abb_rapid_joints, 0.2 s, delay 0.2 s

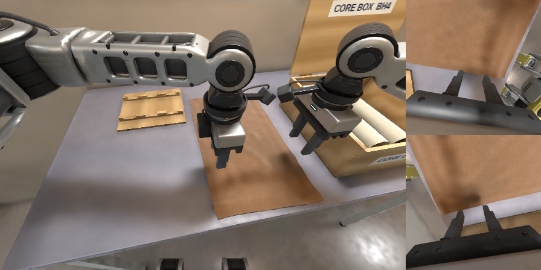R joints 69 59 -63 122 85 -103 -39, 372 -235 86, 1 0 -100, 99 16 1, 44. L joints 92 10 -89 105 92 -91 15, 336 -36 86, -1 0 -100, -99 -15 1, 44. Torso joints 377. Base. Head 0 49. Camera 118 0 398, 66 0 -75, 0 -100 0
T_ROB_R: MoveAbsJ [69.4,58.6,-62.8,121.6,85.2,-103.5,-39.3], vmax, fine, tool0;
T_ROB_R: g_MoveTo 43.6;
T_ROB_L: MoveAbsJ [91.9,9.7,-89.2,105.4,92.5,-90.6,14.7], vmax, fine, tool0;
T_ROB_L: g_MoveTo 44.2;
Set_torso [377.4];
Set_base [0.0,0.0,0.0];
Set_head [-0.1,48.7];

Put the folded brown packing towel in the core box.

T_ROB_R: MoveAbsJ [69.5,56.1,-63.5,118.2,83.7,-103.3,-40.5], vmax, fine, tool0;
T_ROB_L: MoveAbsJ [91.3,9.9,-89.7,102.6,91.6,-90.4,11.6], vmax, fine, tool0;
